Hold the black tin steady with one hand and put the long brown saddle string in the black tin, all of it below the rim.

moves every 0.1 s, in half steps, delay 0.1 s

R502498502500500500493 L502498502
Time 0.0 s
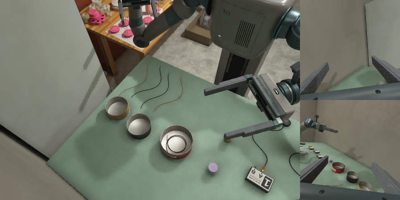C556 R476643444514507401401494485128e468723513 L531629321403507477477499597128e668665316

R496498488504502499500
R485498468512508498481
R474498439521514494500
R465500412529518493487
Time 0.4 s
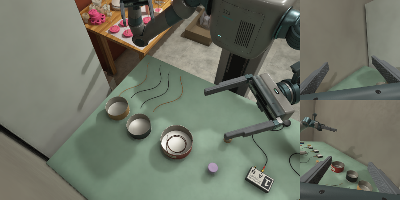C556 R474643439511512401401495488107e465719514 L531629321403507477477499597128e668665316

R466508392535522492500e422396507
R471516383539526492500e417384487
R483526381539526492486
R493534382539526492500
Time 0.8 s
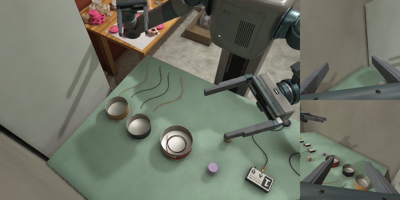C556 R469646421501533405400502500080e452701513 L531629321403507477477499597128e668665316

R503544382537526492488
R515552380537526492500e454420366
R527560378535524492491e469432347
R537564380534522495500e478428356
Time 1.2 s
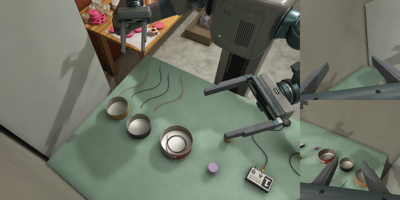C556 R470654401491552415401505514059e443687495 L531629321403507477477499597128e668665316

R546570383532522495490e482420377
R553574390532520495500e488414388
R558578393529518493492e498424387
R561580399527516494500e510432385
